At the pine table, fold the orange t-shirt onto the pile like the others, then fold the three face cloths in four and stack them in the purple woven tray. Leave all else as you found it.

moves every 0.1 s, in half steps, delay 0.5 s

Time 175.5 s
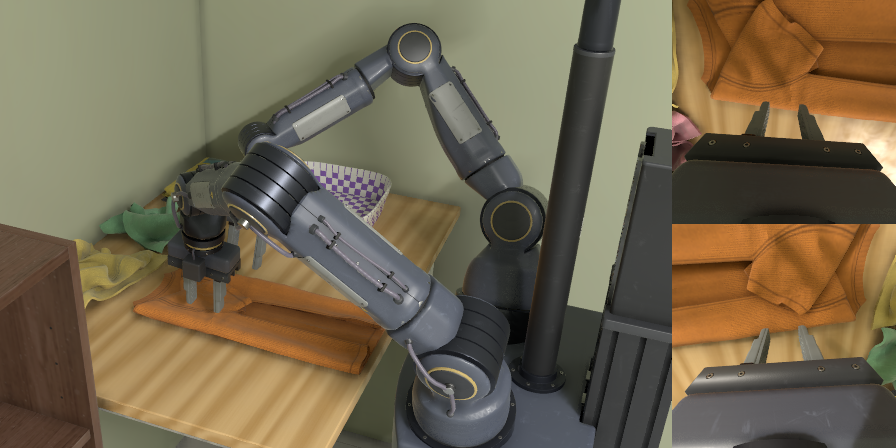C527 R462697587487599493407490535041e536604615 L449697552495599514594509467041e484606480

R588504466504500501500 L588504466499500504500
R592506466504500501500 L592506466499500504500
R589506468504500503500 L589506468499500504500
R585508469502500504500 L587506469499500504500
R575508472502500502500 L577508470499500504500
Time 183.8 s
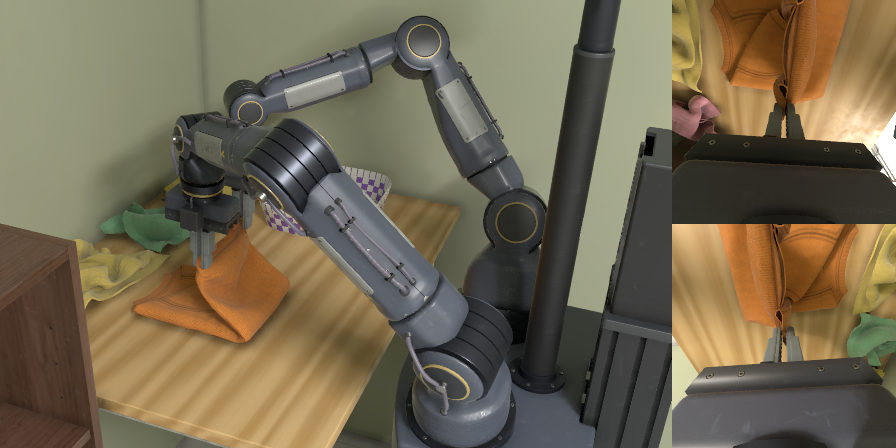C527 R460678588496600502406495534007e536599607 L447678552496600501594505466006e490601486

R469536510 L469536512500500498500
R473534508498500500500 L475534509
R479532507498500500500 L479532507500500500500
R481532507 L481532507498500498500
R483530506500500500500 L483530506
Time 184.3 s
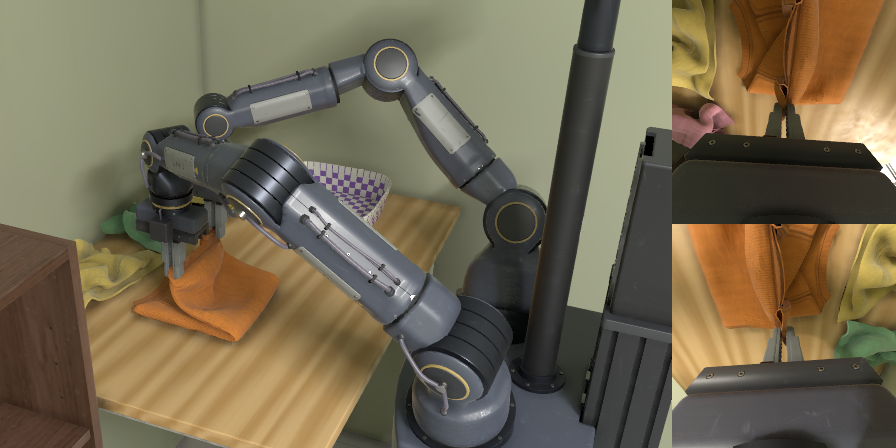C527 R448687593498600502406497534007e524609607 L435687557497600501594503466006e482611494

R487528506500500498500 L487528506
R490526503 L490526503
R492522503 L492522503500500500500
R496512502 L496512501
hold
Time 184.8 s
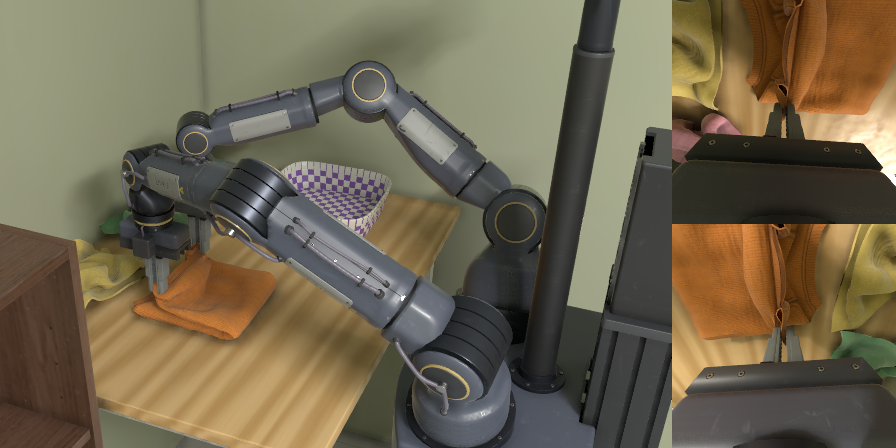C527 R440697595499600500406499534007e516619605 L427697560499600500594500466006e477621501

hold
hold
R502498500500500500521 L502498500502500500522
R502498500500500500538 L502496500502500498539
R504498498 L504496498
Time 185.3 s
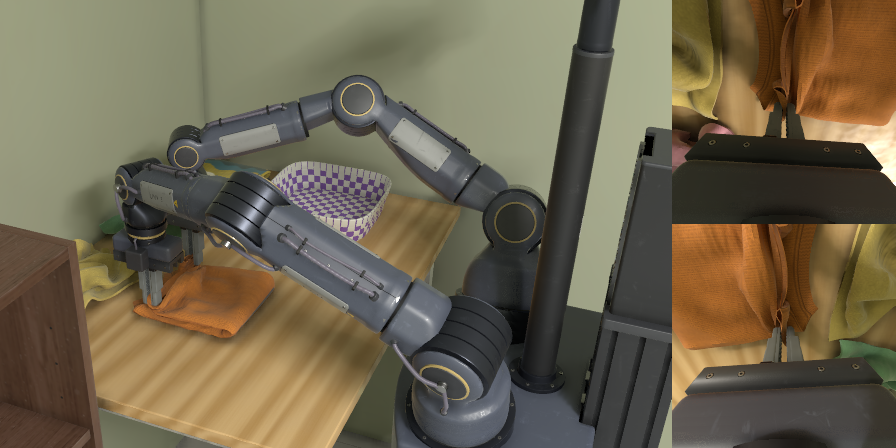C527 R437703596500600500406500534007e513625605 L424703561500600499594500466006e475626504

R504498498500500500540 L504498498500500500540
R504498499500500500540 L504498499500500502540
R504498499500500500538 L504498499500500500539
hold
hold
